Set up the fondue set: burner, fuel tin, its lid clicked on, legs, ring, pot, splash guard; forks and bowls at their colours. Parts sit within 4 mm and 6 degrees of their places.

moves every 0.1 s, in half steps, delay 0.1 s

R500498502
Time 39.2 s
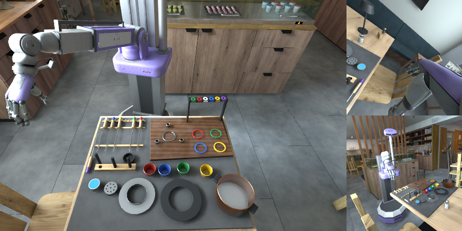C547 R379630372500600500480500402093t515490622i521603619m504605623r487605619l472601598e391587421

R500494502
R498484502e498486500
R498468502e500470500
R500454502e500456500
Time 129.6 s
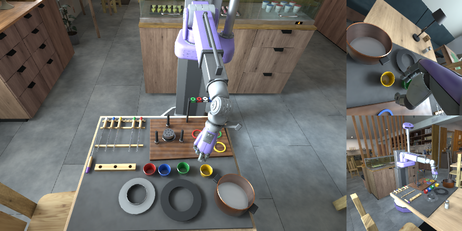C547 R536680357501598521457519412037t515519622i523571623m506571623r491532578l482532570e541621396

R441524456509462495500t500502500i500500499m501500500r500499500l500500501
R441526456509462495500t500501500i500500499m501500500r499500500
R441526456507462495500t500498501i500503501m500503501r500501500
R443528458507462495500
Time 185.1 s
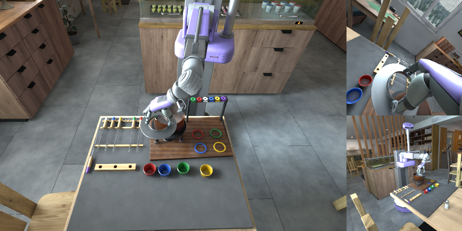C547 R491649383500600499403500523078t515502622i523596622m506595623r492529565l483531557e524599408

R537506585502528498500
R528512567502522500500
R519516548502516500500
R513514530502510498500
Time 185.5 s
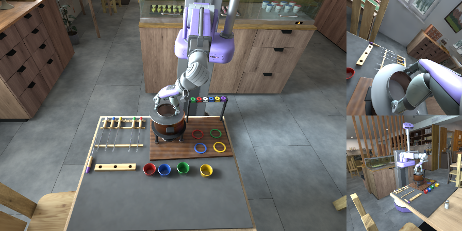C547 R498651399499600499409500541078t515502622i523596622m506595623r492529565l483531557e528600417

R506512515500506498500
hold
R498502502
hold
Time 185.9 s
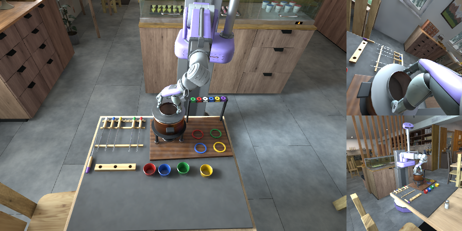C547 R499653402500600499410501544078t515502622i523596622m506595623r492529565l483531557e529602418

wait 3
R502502502500502502500
R504506501498502502500i500491502r500500498
R504512499
R502514500
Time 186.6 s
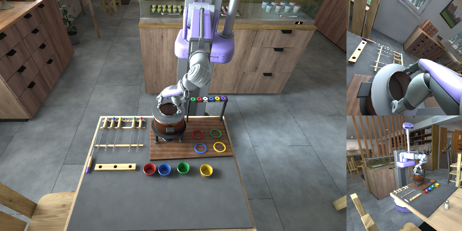C547 R500654402499600498411500545078t515502622i524596622m506595623r492529564l483531557e529603418

R500514502
R498510502
R498504502
hold
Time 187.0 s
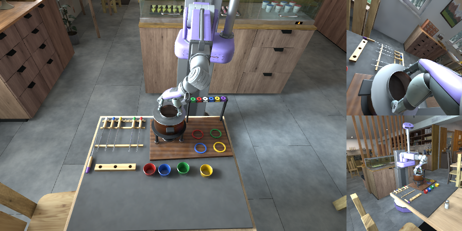C547 R500657402499600498411500545078t515502622i524596622m506595623r492529564l483531557e529605418

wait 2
Rt500520499i500494501m499489500
Rt500507500i500498500m500496500r500500499
Rt500499500i500501500m500501500r500500501
Rr499500500
Ri500501500m500501500r500500499
Rt500500501i500501500m500501500r500500499
Rt500498500i500503499m500503500
Rt500496500i500503499m500503500
Rr500500501
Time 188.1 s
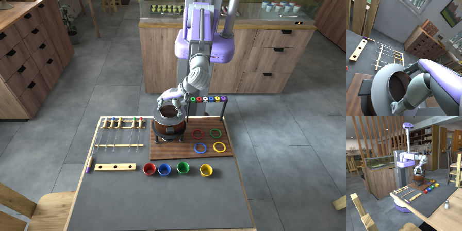C547 R500657402499600498411500545087t515497622i524600620m506599623r492529565l483531557e529605418

Ri500499500r500500503l499501504
Ri500499500r499502509l500500505
Rl500500509
Rr499502508l500501507
Rr500501505l500501507
